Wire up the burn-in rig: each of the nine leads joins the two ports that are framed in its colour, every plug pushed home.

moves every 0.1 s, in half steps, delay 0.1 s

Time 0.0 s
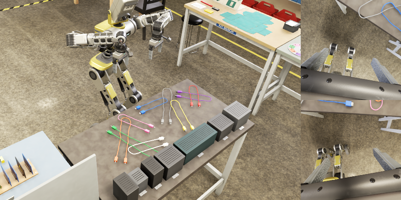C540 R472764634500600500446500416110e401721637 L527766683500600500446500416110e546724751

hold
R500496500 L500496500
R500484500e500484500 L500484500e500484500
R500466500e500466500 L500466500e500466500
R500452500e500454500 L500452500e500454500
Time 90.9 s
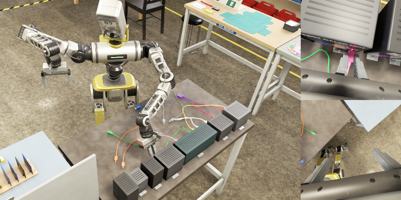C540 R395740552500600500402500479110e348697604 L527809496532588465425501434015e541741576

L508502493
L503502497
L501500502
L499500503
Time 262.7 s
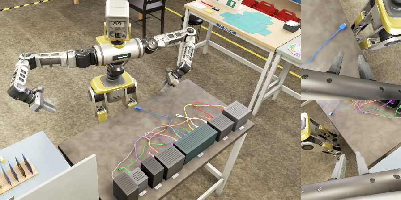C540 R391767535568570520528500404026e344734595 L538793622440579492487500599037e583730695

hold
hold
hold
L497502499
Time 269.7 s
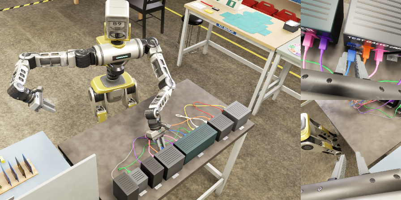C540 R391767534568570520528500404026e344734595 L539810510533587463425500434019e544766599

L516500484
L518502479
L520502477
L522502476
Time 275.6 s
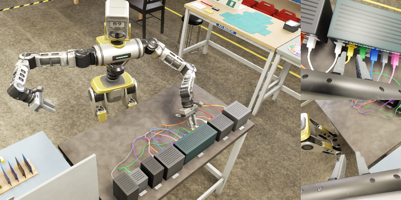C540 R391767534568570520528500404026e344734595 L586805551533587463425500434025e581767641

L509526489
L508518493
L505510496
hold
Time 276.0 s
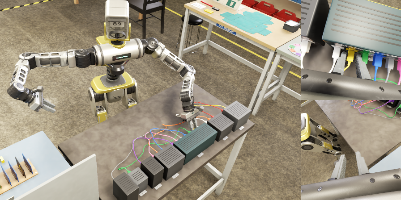C540 R391767534568570520528500404026e344734595 L588809549533586462425501434025e580768641

hold
L500500500500500500475
L500500500
hold
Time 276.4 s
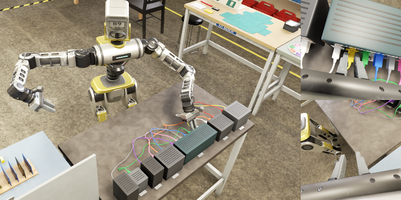C540 R391767535568570520528500404026e344734595 L588809549533586462425501434015e580769640

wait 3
L501500497
L504500494499498503500
L509500489
L514500485
L517500482
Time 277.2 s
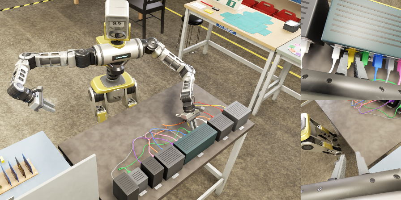C540 R391767535568570520528500404026e344734595 L588809549532587463425500434015e580768639

hold
L514500485
L508500491
L505500496
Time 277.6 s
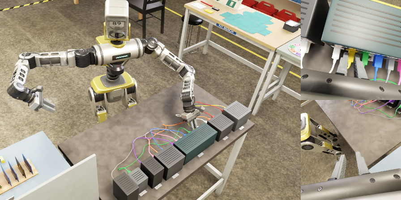C540 R391767535568570520528500404026e344734595 L588809549532588464425500434015e580768639

L500500500
hold
hold
hold
L500500500500500500511
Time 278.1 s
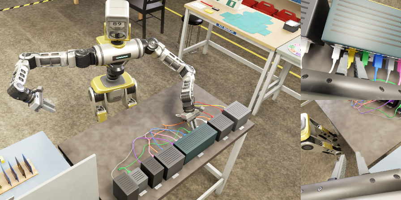C540 R391767534568570520528500404026e344734595 L588809549533587463425499434015e580769640

hold
hold
hold
L497490503
L489474512
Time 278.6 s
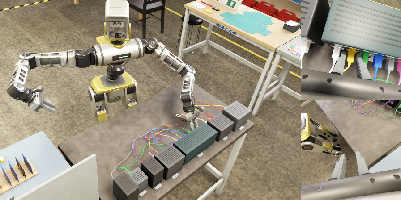C540 R391767534568570520528500404026e344734595 L588809549533587462425499433026e580769640

L480452521
L473434532
L464422543500500500524
L454418553e518470522
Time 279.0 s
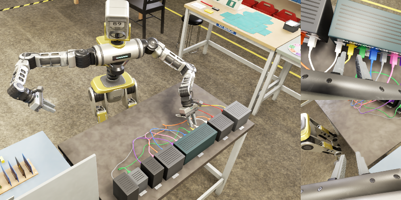C540 R391767534568570520528500404026e344734595 L584800553533587462425499434026e582766643

L449420557
L453428555
L461442547
L469456535
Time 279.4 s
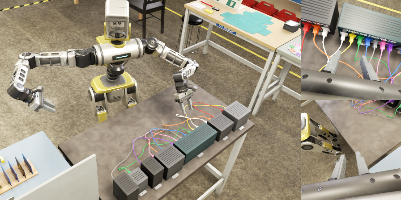C540 R391767534568570520528500404026e344734595 L573782566533586462425499434050e586760647

L480472521
hold
hold
hold
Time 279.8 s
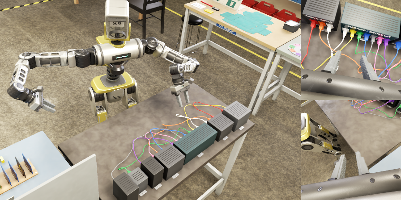C540 R391767535568570520528500404026e344734595 L570777569533586462425499434050e586759647

hold
hold
hold
hold
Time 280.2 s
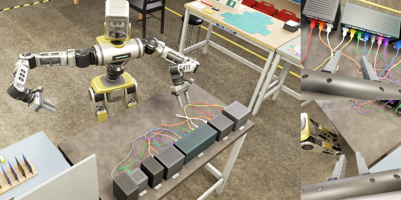C540 R391767534568570520528500404026e344734595 L570777569533587462425499434050e586759646

hold
hold
hold
hold
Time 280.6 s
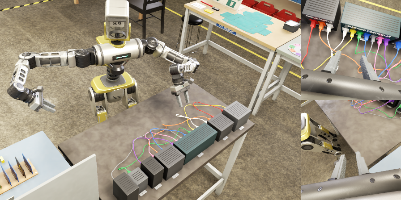C540 R391767534568570520528500404026e344734595 L570777569533587462425499434050e586759646

done
